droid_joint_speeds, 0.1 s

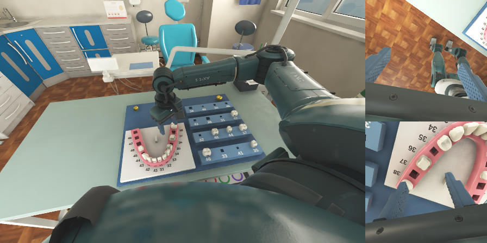R joints 85 44 -95 109 -96 83 48, 428 -166 119, 0 0 -100, -30 95 0, 61. L joints 157 56 -122 97 -53 112 -142, 361 321 470, 0 0 -100, 0 -100 0, 110. Torso joints 473. Base. Head -30 48. Camera 97 -39 539, 58 -33 -74, -50 -87 0

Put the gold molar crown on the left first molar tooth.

[-0.02, 0.48, 0.04, -0.25, 0.05, -0.03, -0.73, 0.45, 0.00, 0.01, 0.00, 0.00, -0.01, 0.00, -0.01, 0.00, 0.000, 0.000, 0.000, 0.00, 0.00, 0.00]
